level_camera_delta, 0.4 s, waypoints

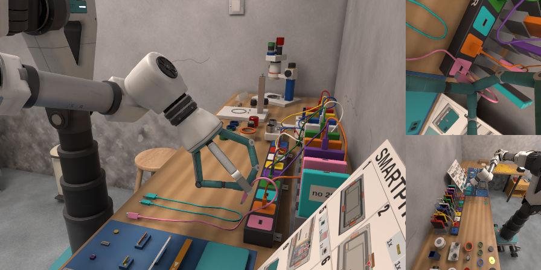R 98 319 497, 64 75 -16, 70 -66 -27, 0, tips 0 -5 163, 6 2 168, -7 2 167. Base. Camera 409, 0 36 93, 100 1 0

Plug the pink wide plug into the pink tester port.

R526518491496500487500t500505498i487495492m512495492 B500500500
